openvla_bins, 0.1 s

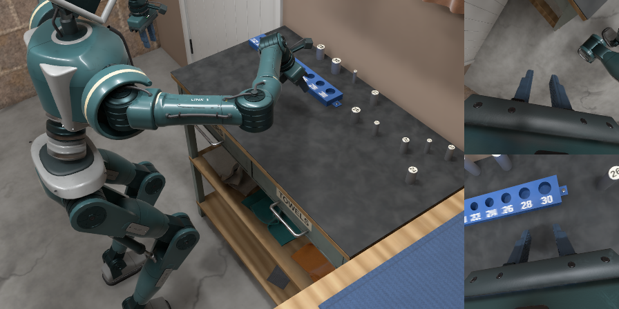R 207 -215 1605, 46 40 79, 54 58 -61, 40. L -291 -402 1866, 14 66 74, -44 71 -55, 30. Base. Camera 1884, -6 -70 -71

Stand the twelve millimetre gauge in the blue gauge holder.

128 128 128 128 128 128 93 128 128 128 128 128 128 70 132 128 128
